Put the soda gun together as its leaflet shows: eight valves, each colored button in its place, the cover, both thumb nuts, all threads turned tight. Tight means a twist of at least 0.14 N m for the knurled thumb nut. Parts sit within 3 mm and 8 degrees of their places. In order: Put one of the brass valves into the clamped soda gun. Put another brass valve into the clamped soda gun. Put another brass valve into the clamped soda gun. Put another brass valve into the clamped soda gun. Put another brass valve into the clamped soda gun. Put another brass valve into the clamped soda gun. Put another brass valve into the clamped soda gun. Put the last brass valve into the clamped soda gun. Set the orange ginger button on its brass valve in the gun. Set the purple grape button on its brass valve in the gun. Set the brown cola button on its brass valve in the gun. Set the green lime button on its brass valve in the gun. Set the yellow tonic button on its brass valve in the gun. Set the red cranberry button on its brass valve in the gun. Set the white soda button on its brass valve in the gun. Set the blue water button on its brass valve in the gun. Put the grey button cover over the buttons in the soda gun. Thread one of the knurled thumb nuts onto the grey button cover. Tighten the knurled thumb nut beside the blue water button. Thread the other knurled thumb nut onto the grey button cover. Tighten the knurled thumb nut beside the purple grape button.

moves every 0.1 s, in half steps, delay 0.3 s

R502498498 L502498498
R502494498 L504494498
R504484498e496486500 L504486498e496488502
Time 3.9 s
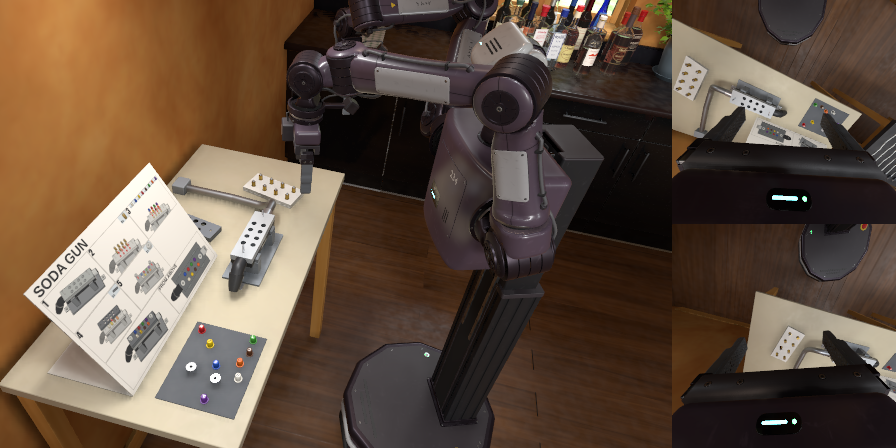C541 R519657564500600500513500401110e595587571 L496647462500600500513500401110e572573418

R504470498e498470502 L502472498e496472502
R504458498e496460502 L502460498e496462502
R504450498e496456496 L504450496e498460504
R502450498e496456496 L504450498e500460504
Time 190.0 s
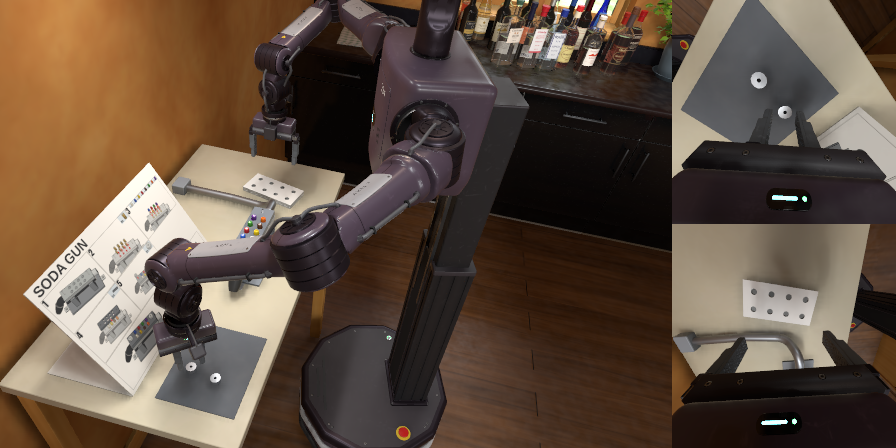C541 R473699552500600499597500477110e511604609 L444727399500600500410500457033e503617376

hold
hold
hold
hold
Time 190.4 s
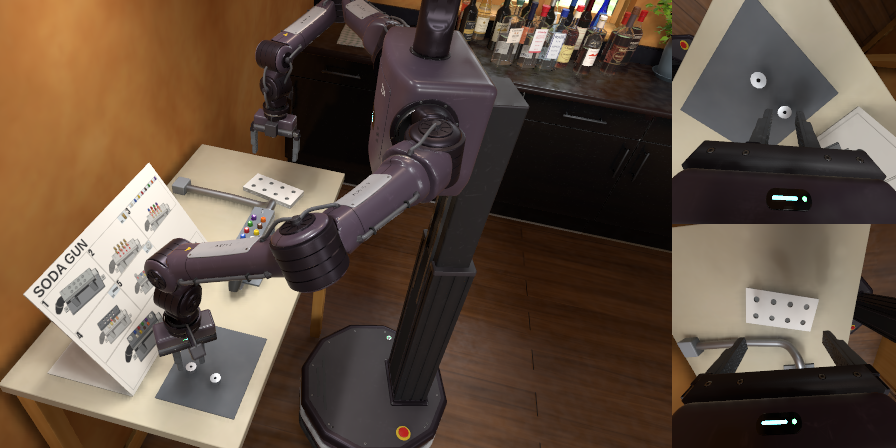C541 R474698555500600500597500477110e515604611 L444727399500600500409500458033e503617376

R502498498
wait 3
L502506498
L502512498
L502516498
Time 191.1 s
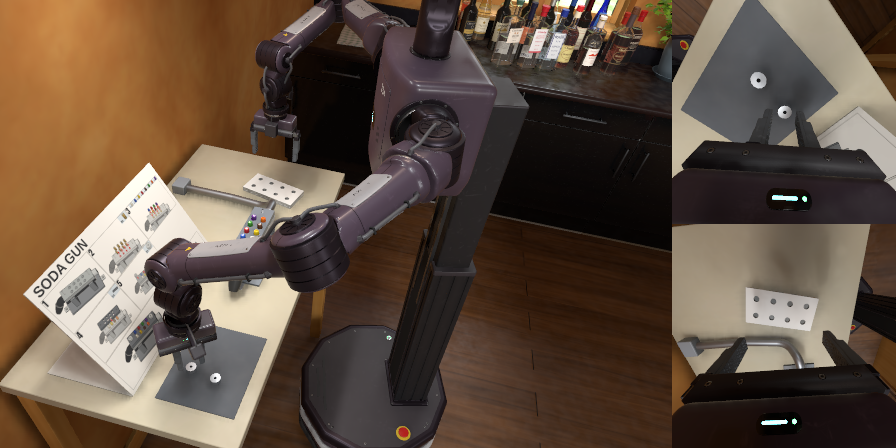C541 R474698555500600500597500477110e514604611 L444727399500600500409500458033e503617376

L502518498
L502510500
hold
hold
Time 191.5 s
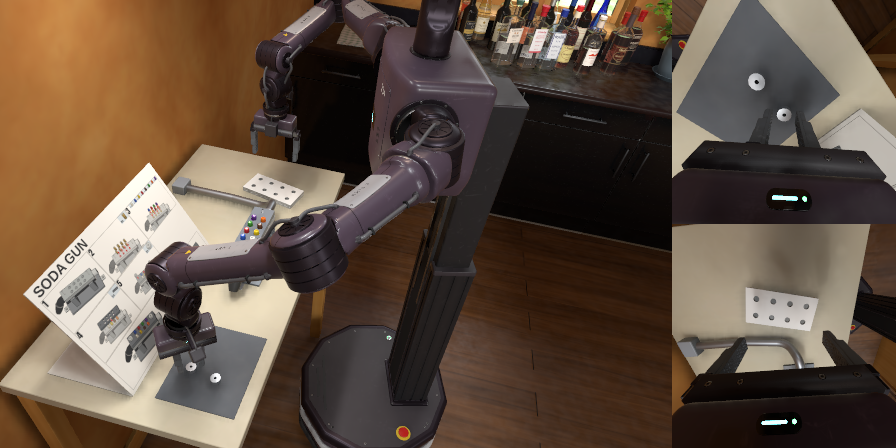C541 R474698555500600500597500477110e514604611 L444730399500600500409500458033e503619377

L502498500500500500467
hold
hold
hold
hold
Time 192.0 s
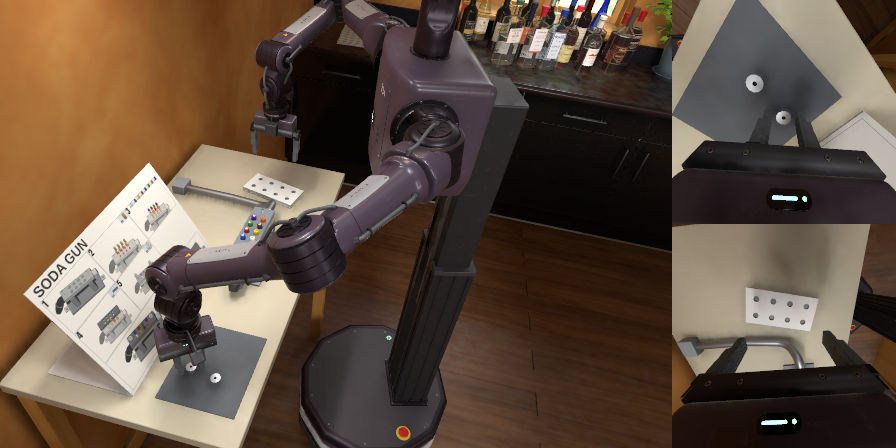C541 R474698555500600500597500477110e514604611 L444731399500600500409500458033e502619377

hold
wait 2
L502476500
L502450502500496500500
L504424504500484500500
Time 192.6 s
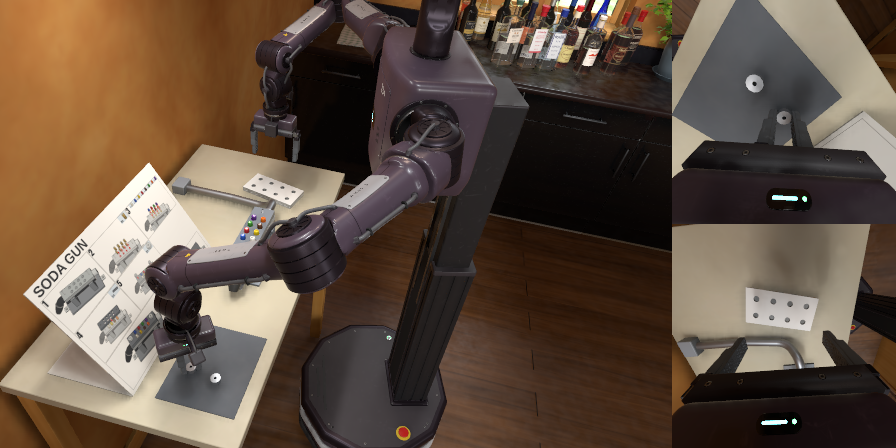C541 R474698555500600500597500477110e514604611 L444731399500600500409500458019e502619377

L507406509500476500500
L508404523500472500500
L511418537500472498500
L517446555500476498500e489480507
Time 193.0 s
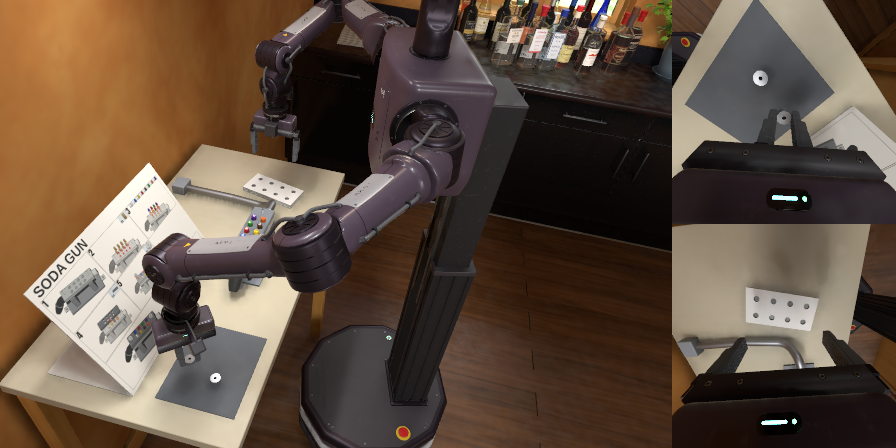C541 R474698555500600500597500477110e514604611 L444719399500600500413500450019e506613373

Re494496497 L518472571500476500500e479480518
Re493496495 L524488586500474500500e470486527
L527496598500472500500e465498531
L529498602500470500500e461506536
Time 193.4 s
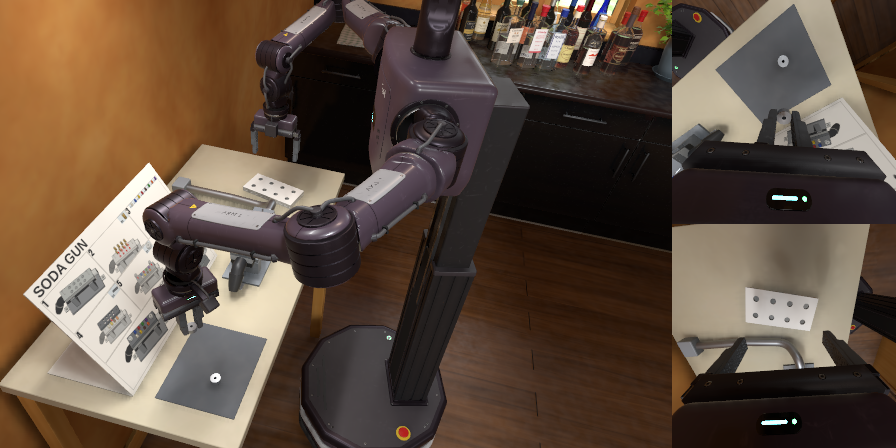C541 R474698555500600500597500477110e514604611 L447704409500600500425500434019e506608374

Re496504498 L529500604502468500500e460506542
Re496508496 L529500604502468500500e454496552
L529498602500470500500e453498560
L527496602500470500500e455504564
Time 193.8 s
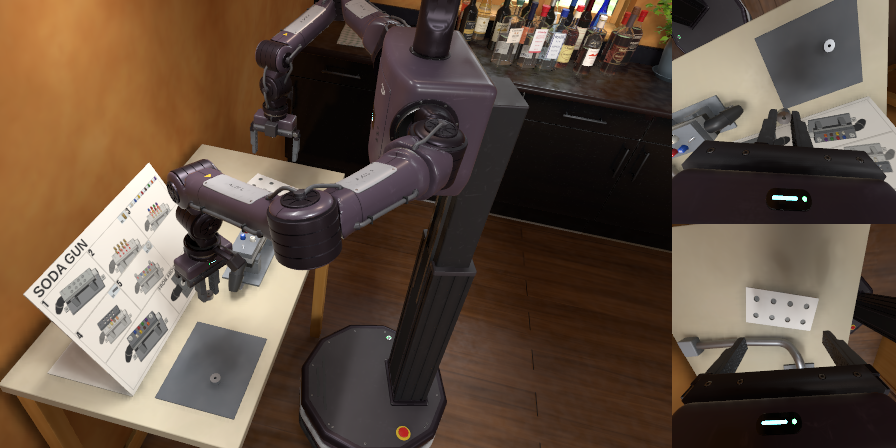C541 R474698555500600500597500477110e514603611 L451703428500600499439499421019e500608379

L527500600502470500500e458494568
L526500590502472500500e464494565
L523498576500476500500e469504557
Re494498497 L517500555502486500500e480508546
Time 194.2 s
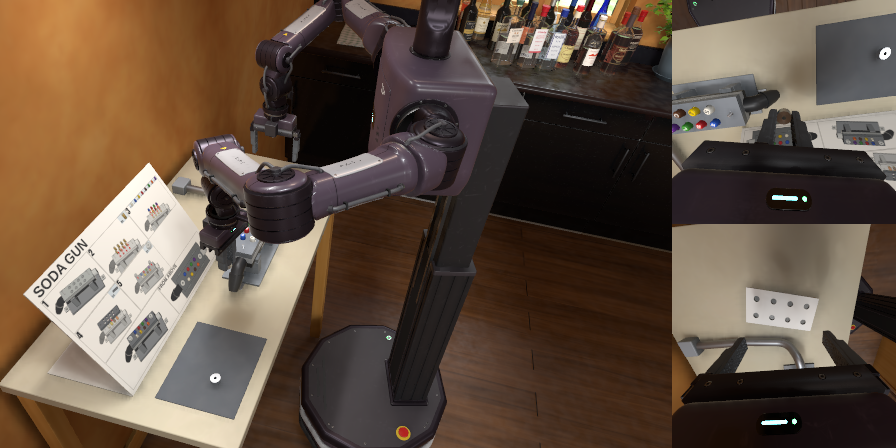C541 R474698555500600500597500477110e514603611 L457703451500600499459499409019e490608391

L511502533502494500500
L507500513
hold
hold
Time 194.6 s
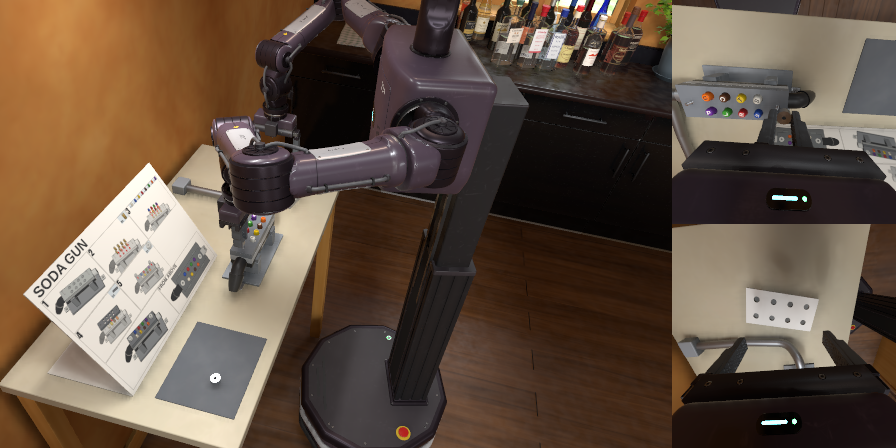C541 R474698555500600500597500477110e514603611 L461703469500600500475500403019e484608403

hold
hold
hold
hold
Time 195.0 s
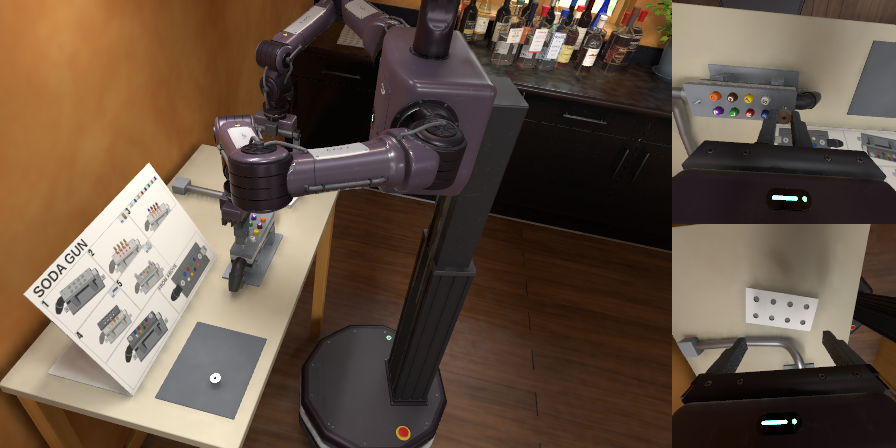C541 R474698555500600500597500477110e514604611 L462703470500600500476500403019e483608405

hold
hold
L501498494
hold
L504500496
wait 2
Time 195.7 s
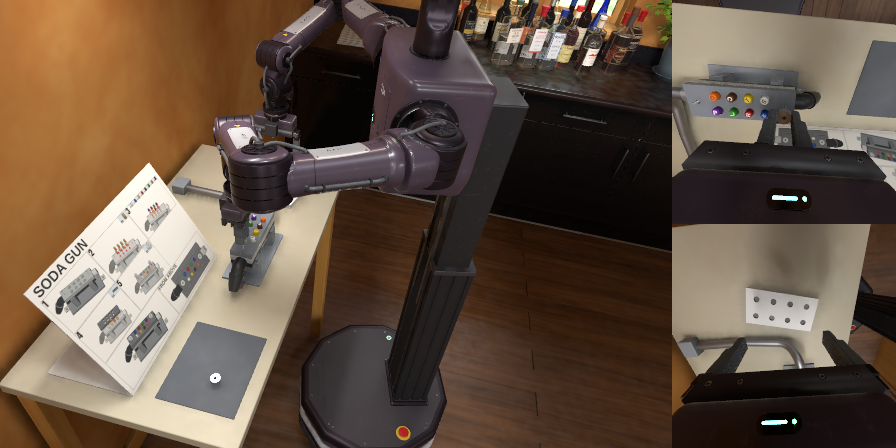C541 R474698555500600500597500477110e514604611 L462703470500600500476500403019e483608404

L504502498
L504508498
L504512498
L504514498
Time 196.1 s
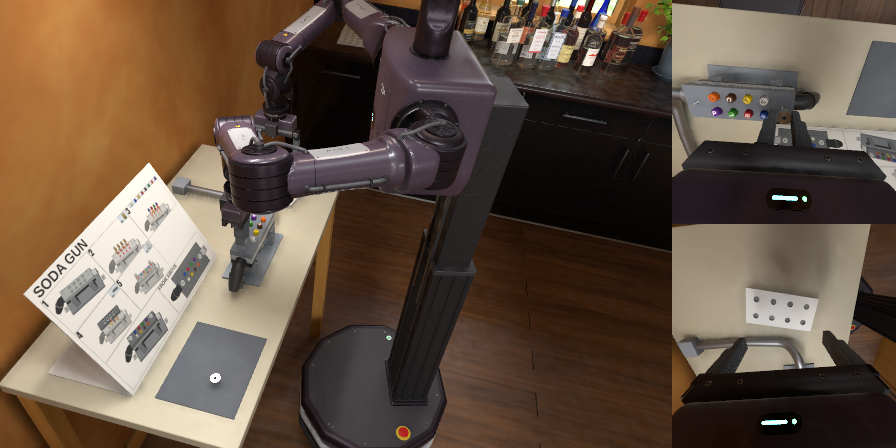C541 R474698555500600500597500477110e514604611 L462703470500600500476500403019e483608404

L504512498
L502508498
hold
hold
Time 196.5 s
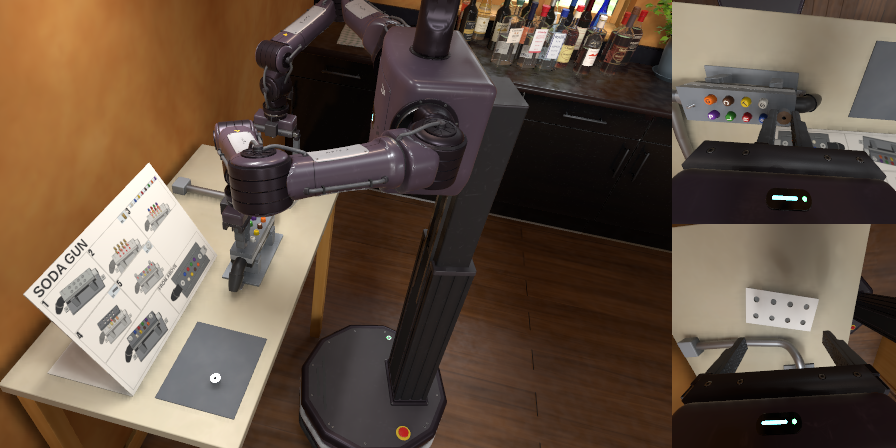C541 R474698555500600500597500477110e514604611 L462706470500600500476500403020e483610404

hold
hold
L502502496500546500500
L502502496500592500500e495476510
Re498500500 L502502496500608500500
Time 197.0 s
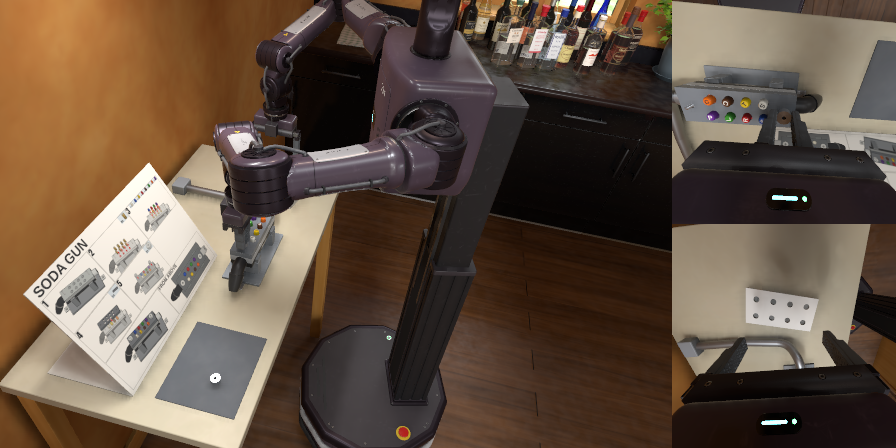C541 R474698555500600500597500477110e514604611 L462707470500600500476500403019e483610405

L502502496498610500500
L502502496498610502500e496474518
L500502496500610502500
L500502496500610500500
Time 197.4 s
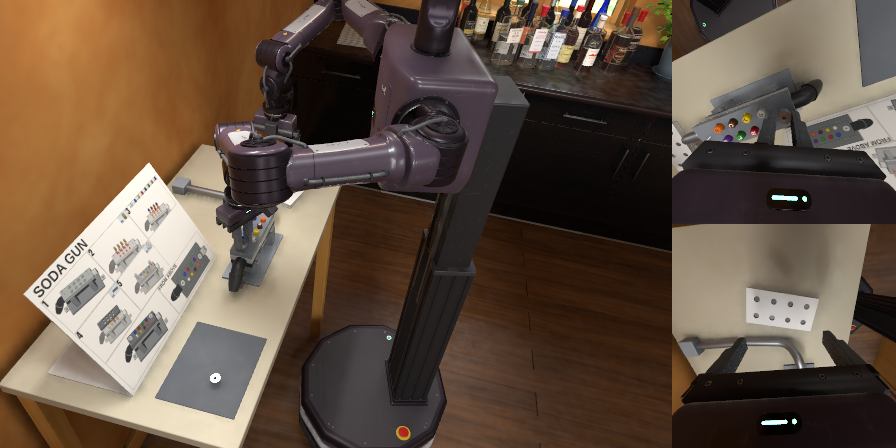C541 R474699555500600500597500477110e514604611 L462707470501600500422501438019e482606407

L500502498500610500500e498472520
L500502498500608500500
L500502498500610502500
L500502498500610502500e500470522
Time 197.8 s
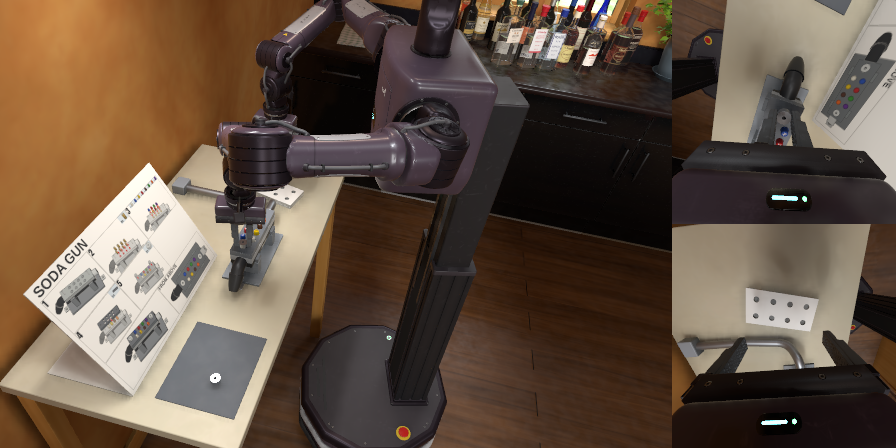C541 R474698555500600500597500477110e514603611 L462707470500600500400500507019e482601409

L500502498500610502500
L500502500500610502500
L500502500500610502500e499488516
L500502500500608500500e499500506
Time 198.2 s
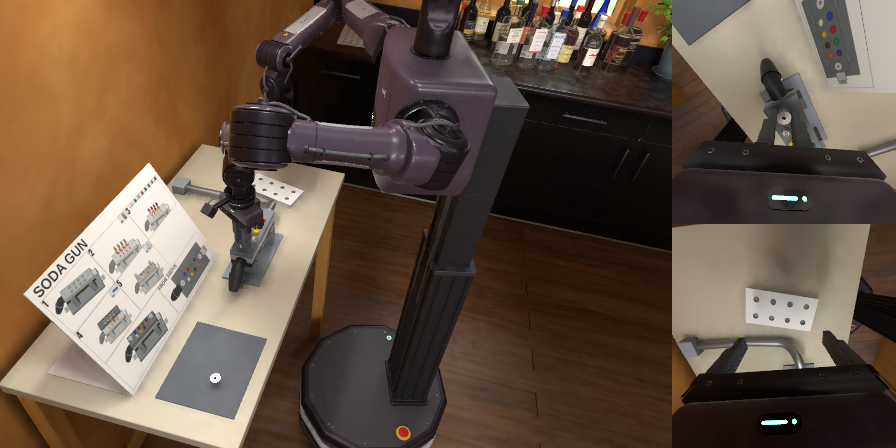C541 R474698555500600500597500477110e514604611 L462707470500600500438500578019e482594413

L502502500500610500500e499500506
L502502500500610500500e498504502
L502502500500610500500e498502504
L502502500502610500500e498502502
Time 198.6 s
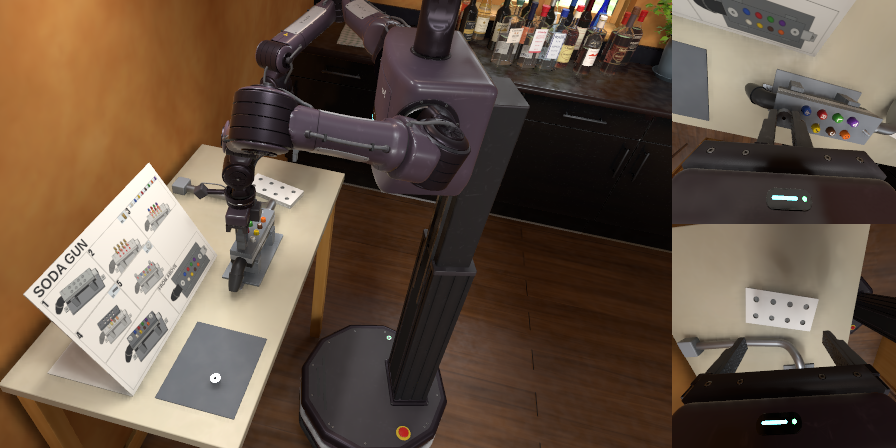C541 R474698555500600500597500477110e514604611 L462707470500600500516500599019e482590415

L502502500502610500500e498504500
L502502500502608500500e499502506
L504502500500610500500e498506502
L504502500500610500500e498504502
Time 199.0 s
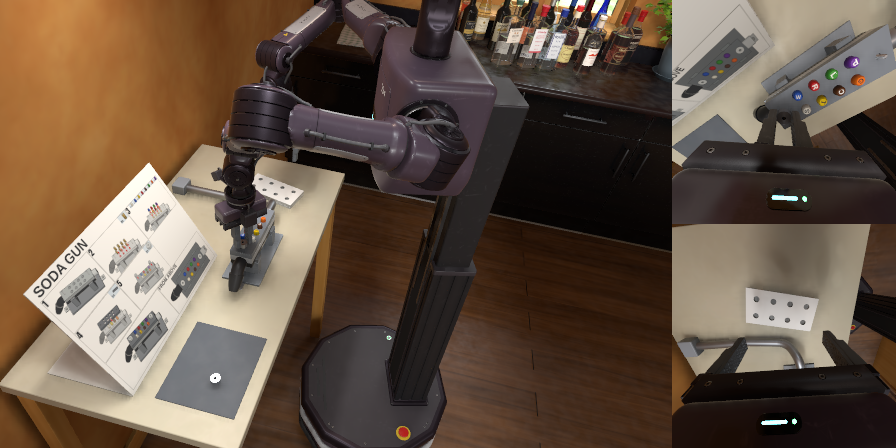C541 R474698555500600500597500477110e514604611 L462707470500600500585500553019e482590416

L504502498502610500500e500502500
L504502498502610500500
L504504498500602500510
L504502498500562500507
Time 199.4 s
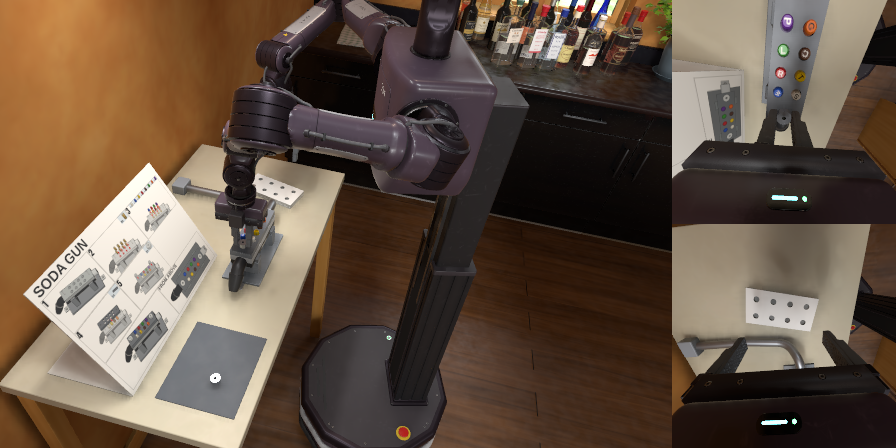C541 R474698555500600500597500477110e514604611 L462707470500600500593500463019e482590416

L504502498500522500500
L502502498
L502500500500492500500
L502498500500454500500
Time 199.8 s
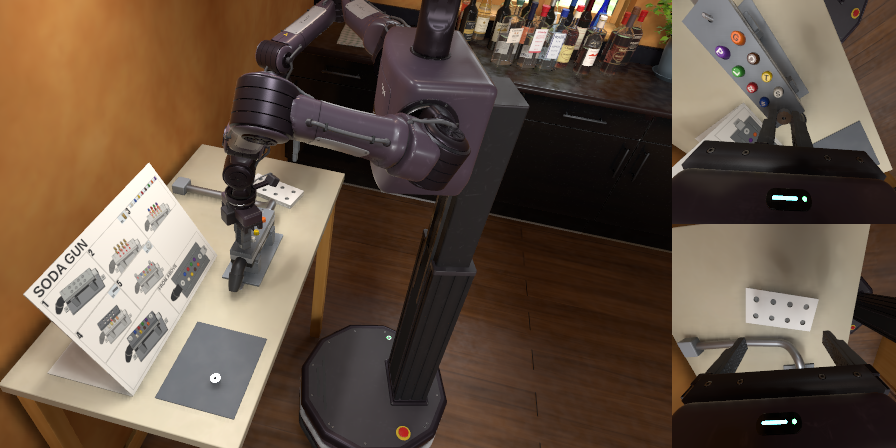C541 R474698555500600500597500477110e514604611 L462707470500600500558500418023e483587418

L502498498500412500500
L502498498500394500500
L502498498500392500500
L502500498500392502500
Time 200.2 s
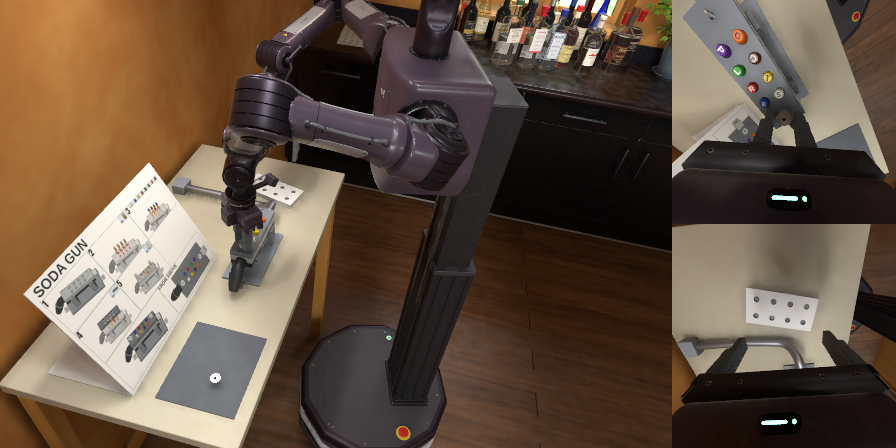C541 R474698555500600500597500477110e514604611 L462707470500600500568500427026e483588418

L504500498500392502500
L504498498500392500500
L502498498500392500500e499526490
L502500498500390500500
